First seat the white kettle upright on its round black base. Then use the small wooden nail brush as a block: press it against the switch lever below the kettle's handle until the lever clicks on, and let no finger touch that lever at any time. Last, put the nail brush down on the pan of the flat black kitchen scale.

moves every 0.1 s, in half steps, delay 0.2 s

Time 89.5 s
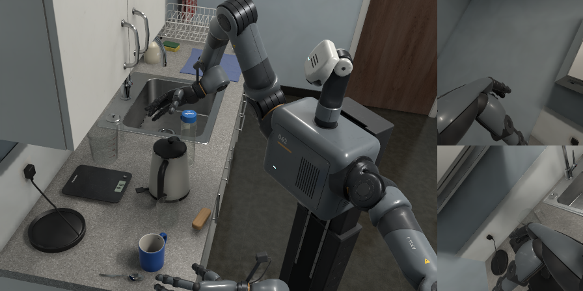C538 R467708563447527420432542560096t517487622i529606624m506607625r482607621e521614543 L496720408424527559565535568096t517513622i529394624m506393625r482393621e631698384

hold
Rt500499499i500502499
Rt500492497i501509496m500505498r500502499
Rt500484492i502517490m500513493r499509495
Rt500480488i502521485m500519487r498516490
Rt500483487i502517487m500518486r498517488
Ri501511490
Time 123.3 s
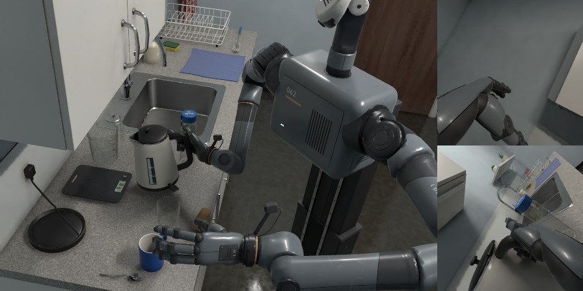C538 R476741564400499493493519598000t565596579i525552583m506545574r486551577e549691608 L495681408424527559565535567096t517513622i529394623m506393625r482393621e631659384

Rm500500496r500499497
Rt501500500r500499497
Rr500499497
Rm500500496r500499497
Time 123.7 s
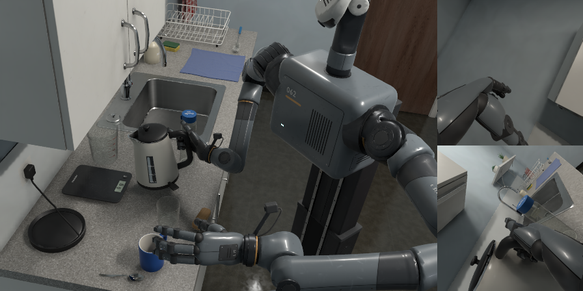C538 R476740564400499493493519598000t566595579i525552583m506544574r486550574e548690608 L495681408424527559565535567096t517513622i529394623m506393625r482393621e631659384

hold
R506492496m500500496r500499497
hold
Ri500499495m500500496
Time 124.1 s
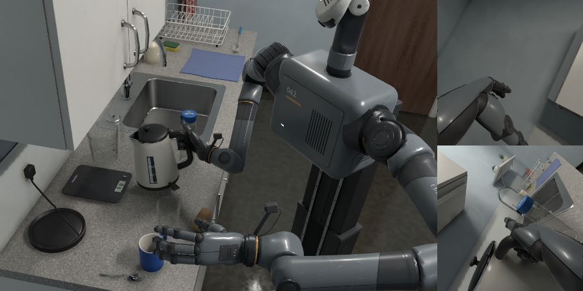C538 R476740564400499493493519598000t567595579i525552583m506544573r486550572e548690608 L495681408424527559565535567096t517513622i529394623m506393625r482393621e631659384

Rr500499497
Rm500500496
R500492498i500499495
R492488496500496504500m500500495
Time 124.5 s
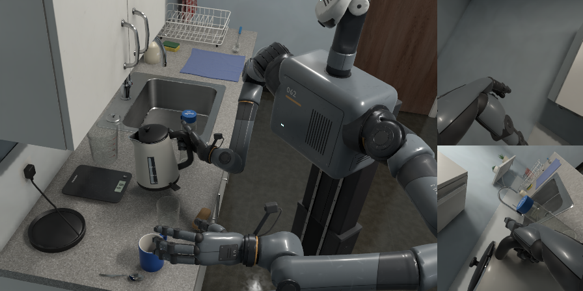C538 R477740564400499493493519598000t567595579i525552583m506544573r486549571e549690608 L495681408424527559565535567096t517513622i529394623m506393625r482393621e631659384

R478484493500492504500
R455476486500486506500
R437468481500482508500i500499495m500500495
R421464476500478506500
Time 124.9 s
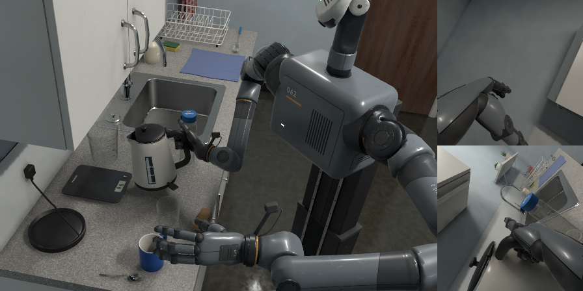C538 R473739563401499489489518598000t567595579i525551583m506543572r486549571e547689609 L496681408424527559565535567096t517513622i529394623m506393625r482393621e631659384

R414464470502476504500
R416466460502478506500m500500495
R421472450500480506500i500499495r500500497
R429480438500484504500
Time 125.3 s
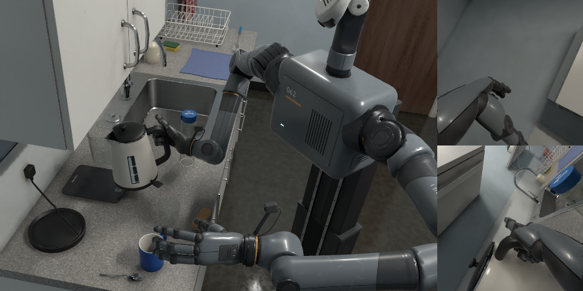C538 R455732557404497473473515595000t567595579i525551583m506542571r486549571e537684610 L495681408424527559565535567096t517513622i529394623m506393625r482393621e631659384

R434488425500488504500m500500495
R438494419500492504500
R438494415498492504500
R440494417498492504500i500499495m500500495r500500497
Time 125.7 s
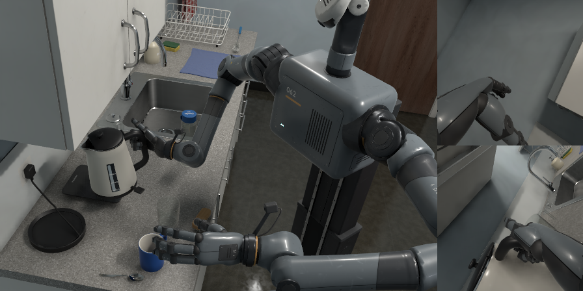C538 R438730542407496463462513592000t567595579i525551583m506541569r486548570e527688604 L495681408424527559565535568096t517513622i529394623m506393625r482393621e632660384

R440494417498492504500
R440496417498490502500
R440496419498490502500m500501496r500500497
R438500425500488504500m500501496
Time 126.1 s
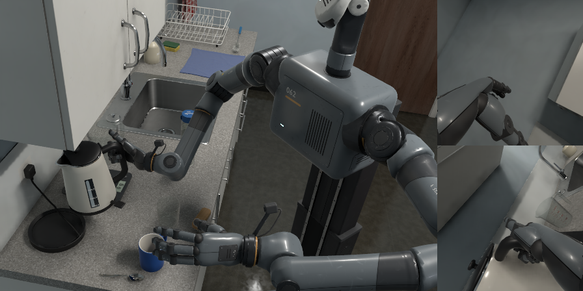C538 R424730524410495457457512589000t567595579i525551583m506539567r486548570e518698592 L495681408424527559565535568096t517513622i529394623m506393625r482393621e632660384

R436502431500482504500m500501496
R435506441500478502500m500501496r500500497
R435510449500476500500i500499494m500501496
R434512453500474500500m500501496
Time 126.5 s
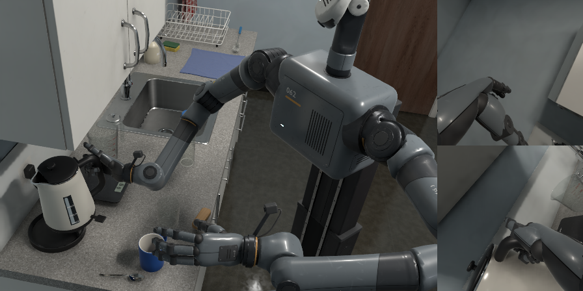C538 R409732508415495447447510584000t567595579i525550582m506539565r486548570e509701578 L495681407424527559565535568096t517513622i529394623m506393625r482393621e632660384

R436512455500474500500m500501496r500500497
R442508459500476500500m500501496
R454506466498480500500i500499494r500500497
R469502478498486500500m500501496
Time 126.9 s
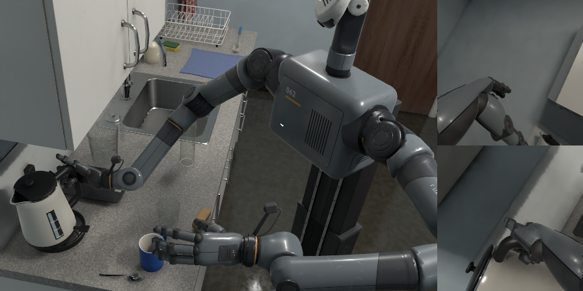C538 R394737497427496432432509573000t567595579i525550582m506538564r486547570e500699568 L495681408424527559565535568096t517513622i529394623m506393625r482393621e631660384

R481496487498492498500
Rm500501496r500500497
R504490500i500499494
Rm500501496
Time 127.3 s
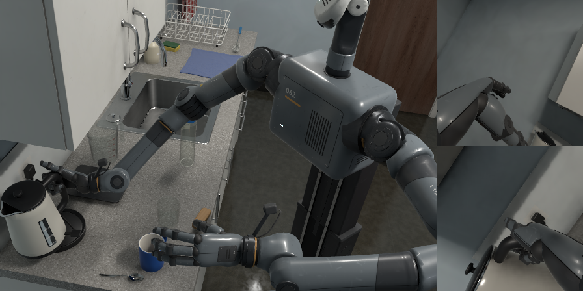C538 R387739492433498426426509566000t567595579i525549582m506537563r486547569e494697560 L495682407424527559565535568096t517513622i529394623m506393625r482393621e632660384

Rr500500497
Rm500501496
R504494500
R504500502496500502500m500501496r500500497
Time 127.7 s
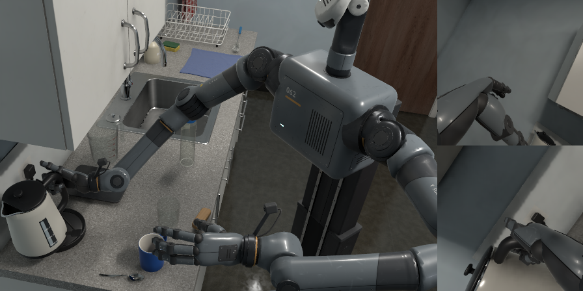C538 R387739492433498426426509566000t567595579i525548582m506537562r486546569e494697560 L495681408424527559565535568096t517513622i529394623m506393625r482393621e631659384

R506506506
R509510510
R509508514m500501496r500500496
R509504518
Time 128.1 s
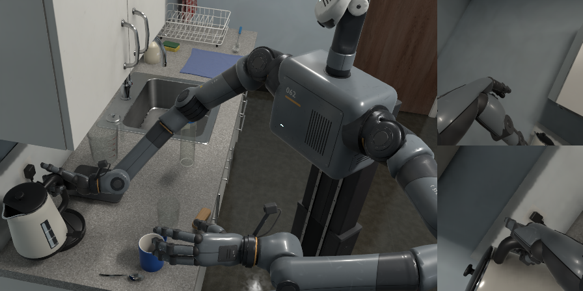C538 R387741493433498426426509566000t567595579i525548582m506537561r486546569e494697559 L495681408424527559565535568096t517513622i529394623m506393625r482393621e631659384

R511498523
R514494529496500500500i500499494m500501496
R514490529494500500500
R513488527
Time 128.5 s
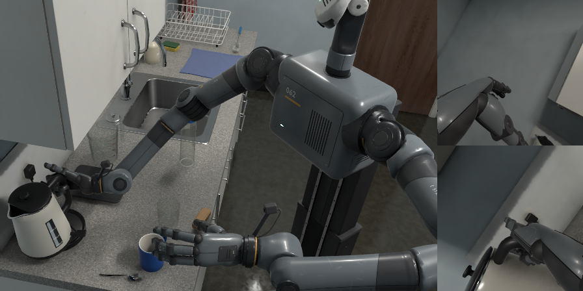C538 R388744497433498426426509566000t567595579i525548581m506537561r486545568e495698560 L495682407424527559565535568096t517513622i529394623m506393625r482393621e631659384

R513490527
R513490527i500500494m500501496
R514490529
R514490529
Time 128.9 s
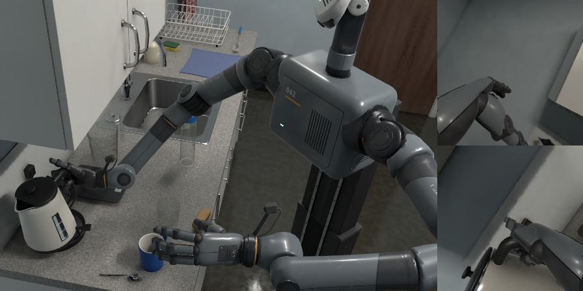C538 R390744503433497426426510566000t567595579i525547581m506536560r487545568e496697566 L495681408424527559565535568096t517513622i529394623m506393625r482393621e631659384

R514490529
R513490523
R509490520
R509492512
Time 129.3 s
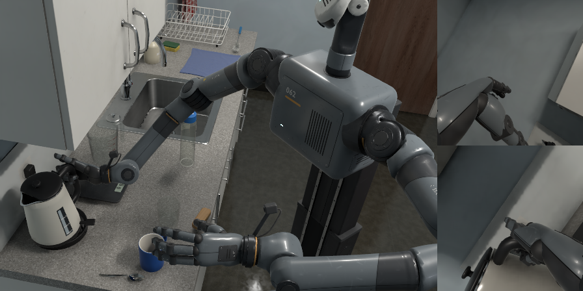C538 R392744509433497426426510566000t567595579i525547581m506536560r487545568e497695571 L495681408424527559565535567096t517513622i529394623m506393625r482393621e631659384

hold
hold
hold
hold
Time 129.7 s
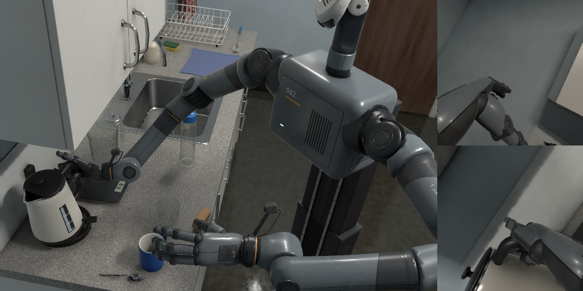C538 R393744511433497426426510566000t567595579i525547581m506536560r487545568e498695573 L495681408424527559565535567096t517513622i529394623m506393625r482393621e631659384

R506490502
R506488504
hold
hold
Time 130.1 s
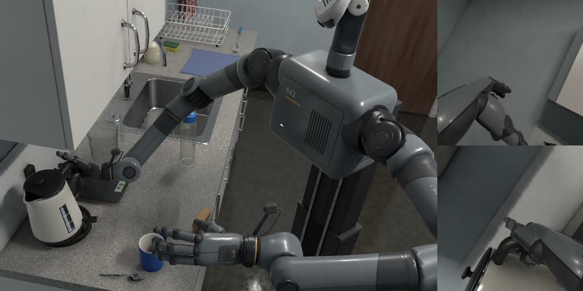C538 R393743511433497426426510566000t567595579i525547581m506536560r487545568e498695573 L495681408424527559565535568096t517513622i529394623m506393625r482393621e631659384

Rm500501496
hold
hold
R506492504i500500494
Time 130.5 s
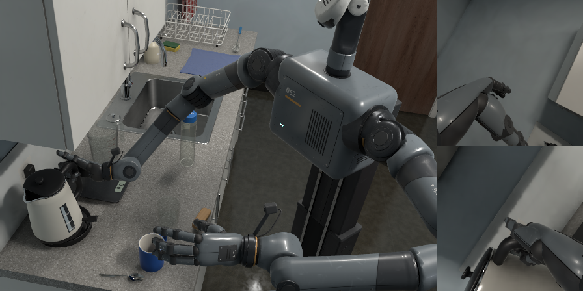C538 R393743511433497426426510566000t567595579i525547581m506536560r487545568e498694574 L495681408424527559565535568096t517513622i529394623m506393625r482393621e631659384

R506492508
R507494514
R507494514
R507494514
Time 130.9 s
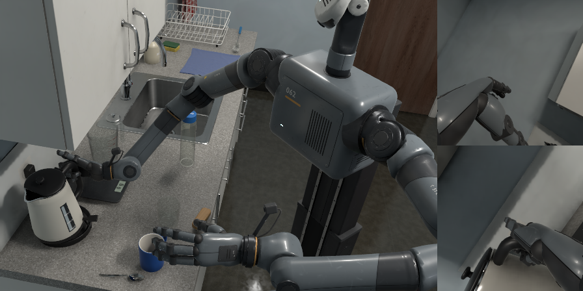C538 R393743512433497426426510566000t567595579i525547581m506536559r487545568e498694574 L495681408424527559565535568096t517513622i529394623m506393625r482393621e631659384

R507494510
hold
hold
hold
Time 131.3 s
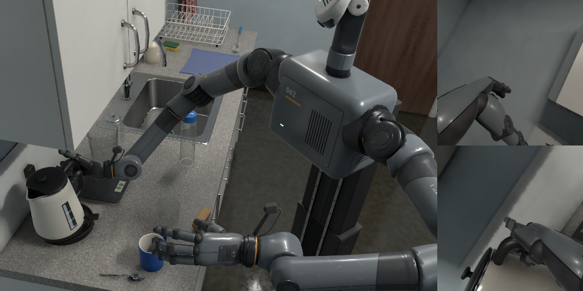C538 R394744515433497426426510566000t568595579i525547581m506536559r487545568e499694575 L495681408424527559565535568096t517513622i529394623m506393625r482393621e631659384

R504494500
R504498502
R506502502
R506506502
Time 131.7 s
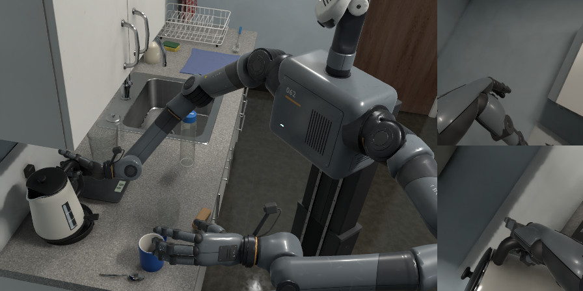C538 R393745515433497426426510566000t568595579i525547581m506536559r487545568e499694575 L495681408424527559565535568096t517513622i529394623m506393625r482393621e631659384

R506506504
R508506508
R508504508i500500494
R506504506
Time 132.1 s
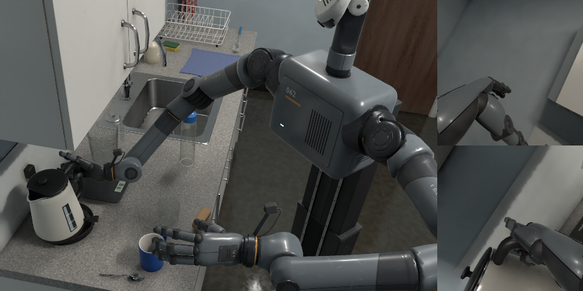C538 R394747515433496426426510566000t568595579i525547581m506536559r487545568e498695573 L495681408424527559565535568096t517513622i529394623m506393625r482393621e631659384

hold
hold
hold
R504498504
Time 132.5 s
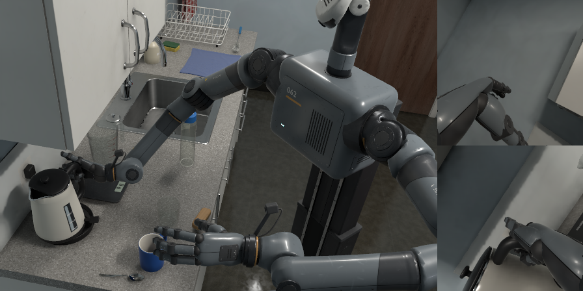C538 R394748516433495426426510566000t568595579i525546580m506536559r487545568e499696573 L496681408424527559565535568096t517513622i529394623m506393625r482393621e631659384

R504498508
R505496512
R505494514
R505494514
